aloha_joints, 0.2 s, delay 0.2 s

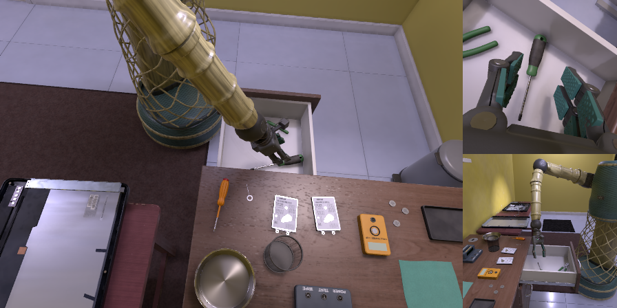R joints 107 19 23 95 47 -7 58, 799 -73 137, 25 48 -84, 89 -46 0, 56. Torso joints 646. Camera 987 -496 916, -32 33 -89, 65 76 4
[1.870, 0.336, 0.404, 1.655, 0.823, -0.121, 1.007, 0.50, 0.646]

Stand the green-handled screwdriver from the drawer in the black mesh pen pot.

[1.794, 0.301, 0.438, 1.587, 0.825, -0.107, 1.000, 0.50, 0.646]
